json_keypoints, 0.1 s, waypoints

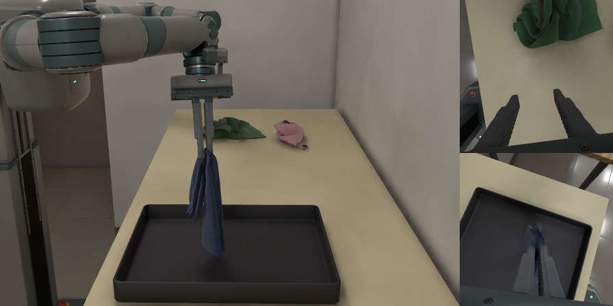R 504 -407 270, 6 -34 -94, -98 -19 0, 7. L 462 420 205, 0 0 -100, 100 8 0, 60. Base. Camera 587 -1516 653, -3 94 -33, 100 3 -1
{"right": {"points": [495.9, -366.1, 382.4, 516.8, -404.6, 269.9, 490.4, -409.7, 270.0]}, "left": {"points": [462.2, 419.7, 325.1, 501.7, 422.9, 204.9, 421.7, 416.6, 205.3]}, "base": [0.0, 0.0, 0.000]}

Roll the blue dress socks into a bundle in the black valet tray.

{"right": {"points": [502.9, -406.0, 387.9, 520.4, -447.3, 275.8, 495.4, -450.1, 275.8]}, "left": {"points": [462.0, 419.8, 325.1, 501.9, 423.2, 205.1, 421.8, 417.4, 205.1]}, "base": [-0.2, 0.4, 0.000]}
